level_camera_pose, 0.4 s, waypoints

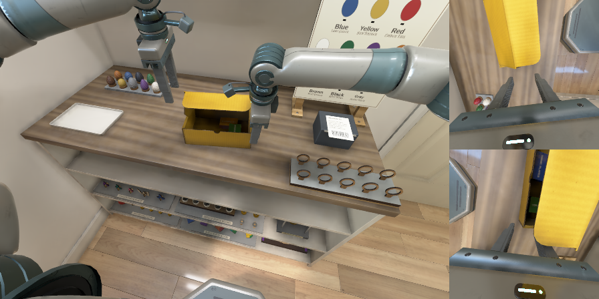R 97 446 475, 2 97 24, 10 -24 97, 54. L -161 329 532, 1 99 13, -9 13 -99, 59. Base. Head 13 48. Camera 529, 0 75 67, 100 0 0
R524612369502597524510476597054 L460582383501599513491513401059 B500500500 E500500

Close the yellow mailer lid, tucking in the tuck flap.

R525614369502597522510478597053 L478569388500600504490504401062
